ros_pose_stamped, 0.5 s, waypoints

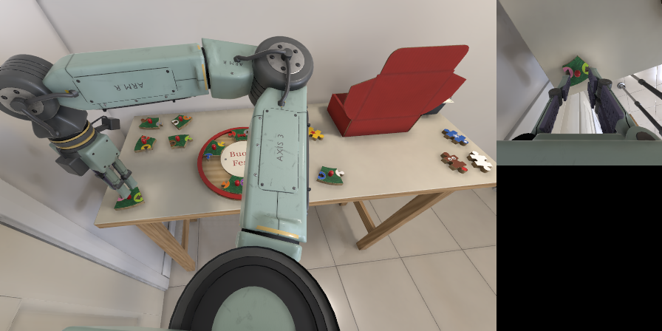R 474 324 71, 0 0 -100, -21 -98 0, 30. Camera 232 5 471, 62 4 -78, 6 -100 0
pose: {position: {x: 0.4737, y: 0.3238, z: 0.0707}, orientation: {x: 0.994, y: -0.108, z: -0.001, w: 0.002}}
gripper: {position: 0.0304}

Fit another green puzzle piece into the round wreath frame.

pose: {position: {x: 0.4747, y: 0.3287, z: 0.0323}, orientation: {x: 0.993, y: -0.121, z: -0.001, w: -0.001}}
